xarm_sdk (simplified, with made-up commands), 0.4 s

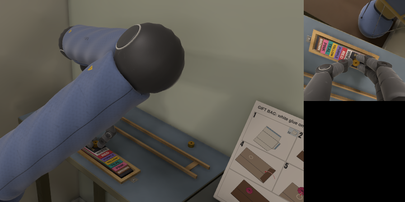R 492 -47 54, 1 0 -100, -56 83 -1, 10, tips 0 -16 177, 15 14 177, -15 19 178. Base. Camera 90 -1007 775, 46 74 -48, 86 -51 4
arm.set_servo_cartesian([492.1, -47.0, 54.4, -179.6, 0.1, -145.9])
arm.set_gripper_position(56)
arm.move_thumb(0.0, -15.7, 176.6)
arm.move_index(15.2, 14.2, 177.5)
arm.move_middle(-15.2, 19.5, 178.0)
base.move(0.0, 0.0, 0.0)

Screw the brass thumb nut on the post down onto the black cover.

arm.set_servo_cartesian([489.7, -45.8, 54.1, -179.9, 0.5, -190.8])
arm.set_gripper_position(0)
arm.move_thumb(0.0, -11.5, 174.5)
arm.move_index(15.2, 12.4, 176.8)
arm.move_middle(-15.2, 16.3, 176.9)
